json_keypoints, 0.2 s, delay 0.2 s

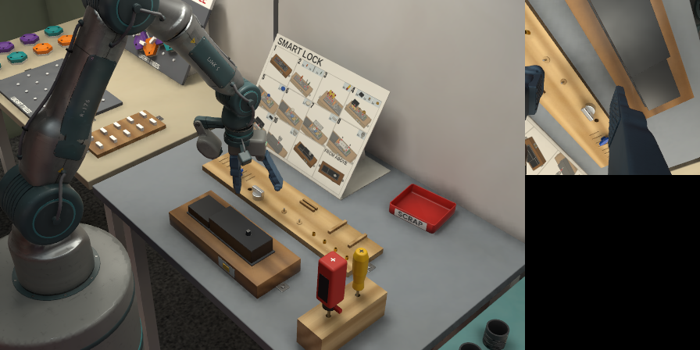R 484 -114 125, 0 0 -100, -52 85 0, 80. Camera -527 -959 1158, 63 49 -61, 61 -79 -1
{"arm": {"points": [483.7, -113.9, 244.8, 509.8, -156.1, 124.7, 457.6, -71.2, 124.9]}}

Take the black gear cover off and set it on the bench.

{"arm": {"points": [424.0, -141.3, 246.4, 465.9, -168.2, 126.3, 381.8, -114.7, 126.4]}}
